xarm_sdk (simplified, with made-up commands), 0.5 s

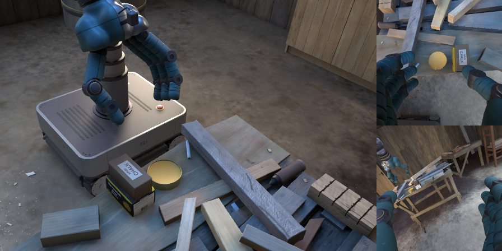R 611 -9 241, 26 96 -7, 87 -26 -41, 202, tips 0 -119 232, 37 116 235, 0 116 235, -37 116 235. L 381 767 231, -7 54 -84, 100 -2 -9, 109, tips 0 70 232, 37 -68 235, 0 -67 235, -37 -67 234. Camera 777 1306 699, -56 -54 -62, -73 68 8
right.set_servo_cartesian([611.5, -8.9, 240.8, -99.5, -65.4, -6.5])
right.set_gripper_position(850)
right.move_thumb(0.0, -119.0, 232.1)
right.move_index(36.8, 116.3, 234.7)
right.move_middle(0.0, 116.3, 234.7)
right.move_ring(-36.8, 116.3, 234.7)
left.set_servo_cartesian([380.5, 767.4, 231.0, -173.7, -32.1, 85.7])
left.set_gripper_position(458)
left.move_thumb(0.0, 69.8, 231.9)
left.move_index(36.8, -67.5, 234.5)
left.move_middle(0.0, -67.2, 234.8)
left.move_ring(-36.8, -67.3, 234.4)

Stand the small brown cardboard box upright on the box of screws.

right.set_servo_cartesian([611.3, -8.9, 240.9, -99.8, -65.4, -6.3])
left.set_servo_cartesian([326.5, 730.1, 243.7, -172.7, -31.7, 85.9])
left.set_gripper_position(461)
left.move_thumb(0.0, 70.1, 231.8)
left.move_index(36.9, -67.2, 234.8)
left.move_middle(0.0, -67.6, 234.9)
left.move_ring(-36.9, -67.3, 234.7)
